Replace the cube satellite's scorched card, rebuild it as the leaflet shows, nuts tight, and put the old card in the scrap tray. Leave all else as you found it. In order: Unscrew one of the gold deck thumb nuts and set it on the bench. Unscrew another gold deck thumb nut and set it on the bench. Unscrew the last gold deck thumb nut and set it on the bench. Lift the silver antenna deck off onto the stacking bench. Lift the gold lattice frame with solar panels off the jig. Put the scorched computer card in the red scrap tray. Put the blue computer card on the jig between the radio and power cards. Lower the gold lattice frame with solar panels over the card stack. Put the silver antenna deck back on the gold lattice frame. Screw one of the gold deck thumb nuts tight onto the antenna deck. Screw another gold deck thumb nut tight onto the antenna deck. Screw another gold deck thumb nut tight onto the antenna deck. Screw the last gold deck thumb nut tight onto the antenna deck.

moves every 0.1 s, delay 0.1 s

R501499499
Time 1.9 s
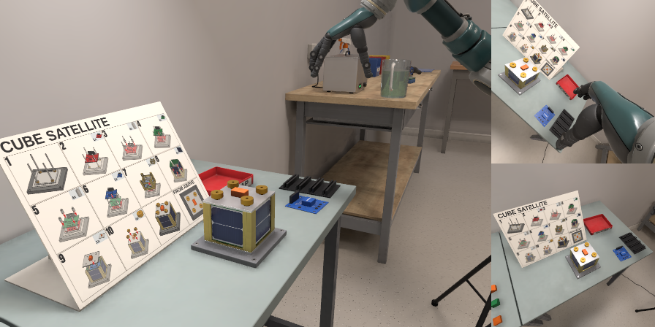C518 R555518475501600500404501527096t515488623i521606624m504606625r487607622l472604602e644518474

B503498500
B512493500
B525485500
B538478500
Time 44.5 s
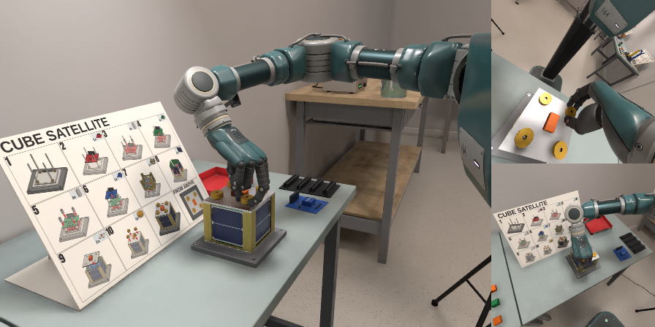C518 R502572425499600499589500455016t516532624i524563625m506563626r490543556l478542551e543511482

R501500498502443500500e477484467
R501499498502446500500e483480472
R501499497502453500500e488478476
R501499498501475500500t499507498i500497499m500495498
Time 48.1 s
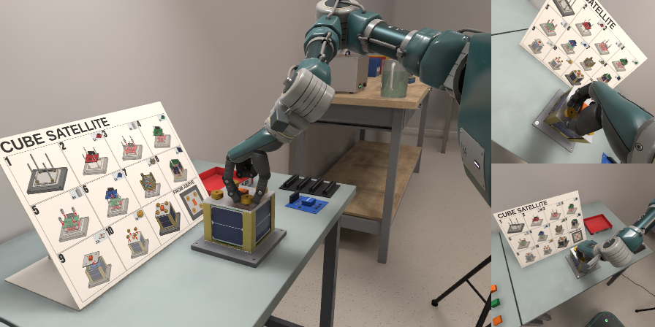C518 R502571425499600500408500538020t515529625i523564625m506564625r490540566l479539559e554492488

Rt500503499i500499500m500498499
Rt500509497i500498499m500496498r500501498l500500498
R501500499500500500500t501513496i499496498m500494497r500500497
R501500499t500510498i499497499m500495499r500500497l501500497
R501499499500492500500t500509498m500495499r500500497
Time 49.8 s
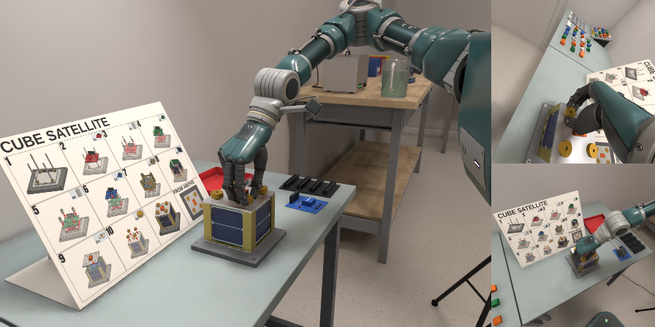C518 R502571425500600501436501423016t517531624i524563625m506563626r490542557l479541551e570492498

R499497499500458500500e488545502
R499497499500452500500
R500497498500447500500
R500497498500443500500e460512475
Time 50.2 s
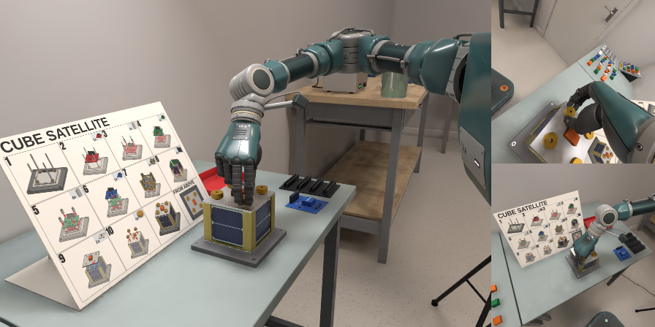C518 R502571425500600501486501401016t517532624i524563625m507563626r490543556l478542551e565508499

R500497498500442499500
R500497498500442499500e458503466
R501499498501443499500e461497464
R501499498501443500500e466492464
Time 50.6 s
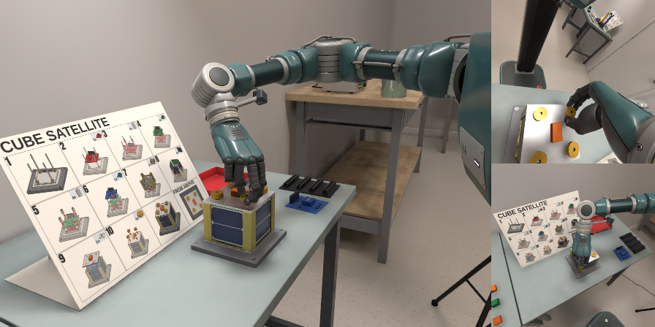C518 R502571425500600500561500420016t515532624i524563625m507563626r490543556l478542551e549512488

R501499498501442500500m499490496
R501499498501442500500e474486465
R501498498501442500500e479478468
R501498498502448500500e484473471
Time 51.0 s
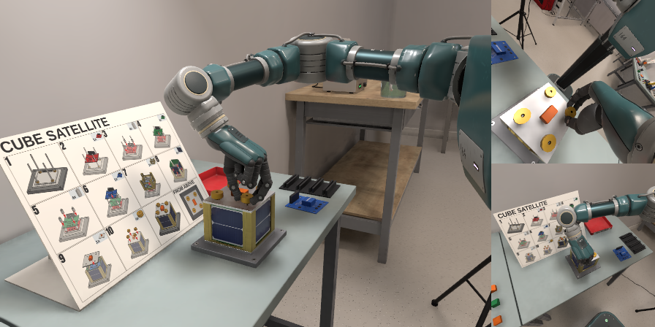C518 R502571425500600499599500487016t515532624i524562625m506563626r490543556l478542551e537509475

R502499498502456500500e490480479
R501499499502471500500
R501499499501486500500
hold
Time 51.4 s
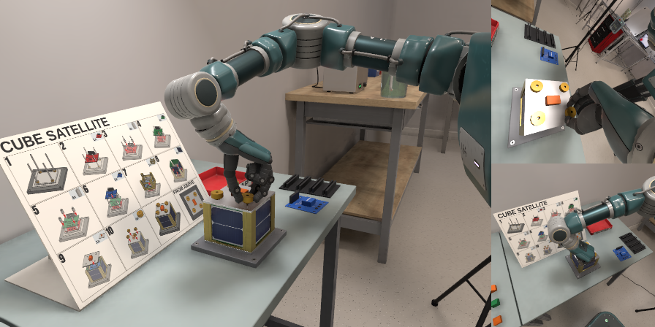C518 R502570425500600500589501546016t515532624i524562625m506563626r490543556l478542551e533501467

hold
hold
R501497499t501513496m500490495
R501495499
R501494499
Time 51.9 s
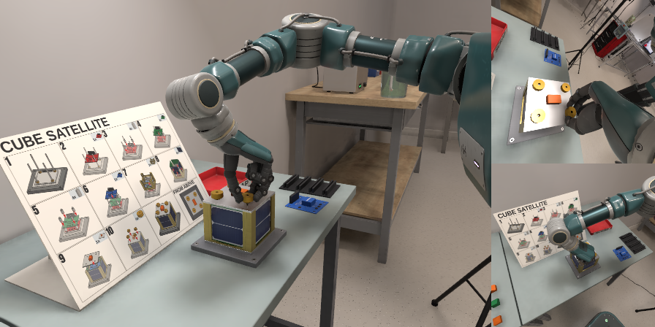C518 R502570425500600500587500549016t515531624i524562625m506563626r490543556l478542551e533500467

R501495499
hold
hold
hold
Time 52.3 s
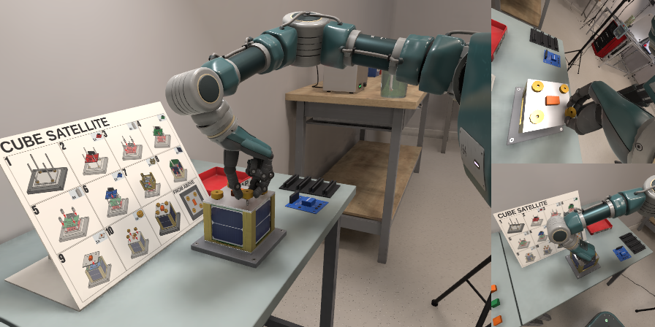C518 R502568425500600500587500549016t515531624i524562625m506562625r490543556l478542551e533500467

R502489502500507500500
R503480507500516500500
R507481522500530500500e518493525
R512491535500542500500e528498538
